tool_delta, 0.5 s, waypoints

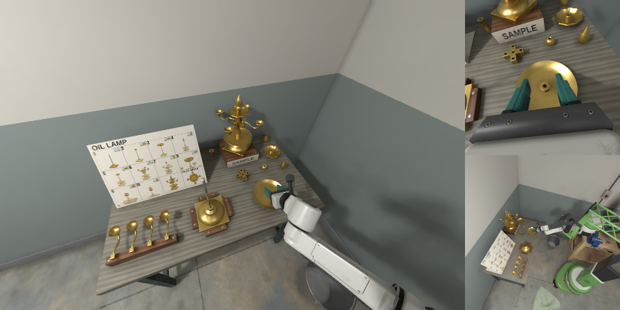R 179 614 356, -18 64 75, 97 0 24, 51. Base. Head 10 47. Camera 688, 0 73 68, 100 0 0

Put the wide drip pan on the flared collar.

R474500543499500501500 B500500500
